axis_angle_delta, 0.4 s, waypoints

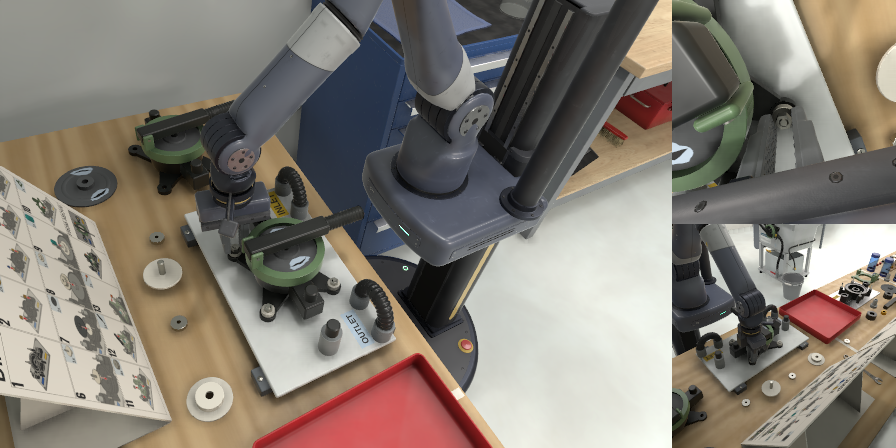R 495 7 33, -1 1 -100, 99 -17 -1, 17. Base. Camera 709 546 740, -42 -53 -74, -86 50 13

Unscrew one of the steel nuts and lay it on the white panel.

position: 0.0 0.1 0.0; rotation: 0.00 0.00 -1.00 35.6; gripper: 0.8
